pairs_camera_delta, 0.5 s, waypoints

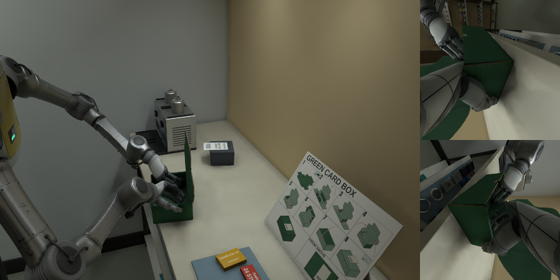R -114 238 1279, 74 55 39, -15 -43 89, 38, tips 14 24 134, 24 80 136, 7 77 135, -12 76 132. L -137 183 1479, 76 48 43, -22 -43 87, 4, tips 16 -36 134, 24 -56 135, 6 -57 134, -11 -57 132. Base. Camera 1651, -1 -90 -43

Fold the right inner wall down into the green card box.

R: position x=+11 y=+19 z=-1 rotation rx=-0.1 ry=+0.9 rz=-2.1 grip=-10 thumb thumb_x=+2 thumb_y=+9 thumb_z=+0 index index_x=+1 index_y=+1 index_z=+0 middle middle_x=+0 middle_y=-5 middle_z=+0 ring ring_x=+0 ring_y=-10 ring_z=+0 | L: position x=+1 y=+10 z=+2 rotation rx=-0.3 ry=+2.3 rz=-2.0 grip=-4 thumb thumb_x=+2 thumb_y=-23 thumb_z=-8 index index_x=-2 index_y=+12 index_z=-5 middle middle_x=-1 middle_y=+5 middle_z=-2 ring ring_x=+0 ring_y=+4 ring_z=-1 | base forward=+0 left=+0 turn_left=+0.0
